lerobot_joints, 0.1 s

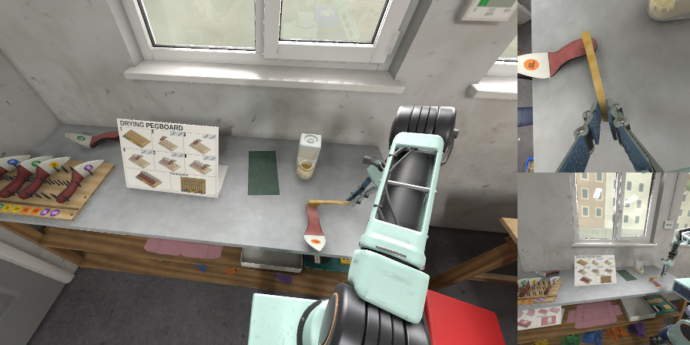R joints 20 67 -18 69 34 74 41, 507 -184 50, -19 44 -88, 98 4 -19, 13. Torso joints 408. Base. Head 6 49. Camera -3 143 762, 66 7 -75, 10 -99 0
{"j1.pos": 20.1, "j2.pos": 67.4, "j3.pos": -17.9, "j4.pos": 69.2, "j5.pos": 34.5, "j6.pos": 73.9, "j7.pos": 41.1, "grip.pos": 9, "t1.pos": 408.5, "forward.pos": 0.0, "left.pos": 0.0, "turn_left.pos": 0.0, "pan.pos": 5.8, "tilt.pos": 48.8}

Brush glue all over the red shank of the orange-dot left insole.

{"j1.pos": 20.9, "j2.pos": 63.5, "j3.pos": -17.9, "j4.pos": 77.5, "j5.pos": 34.3, "j6.pos": 70.4, "j7.pos": 36.9, "grip.pos": 7, "t1.pos": 408.3, "forward.pos": 0.0, "left.pos": 0.0, "turn_left.pos": 0.0, "pan.pos": 5.6, "tilt.pos": 48.7}
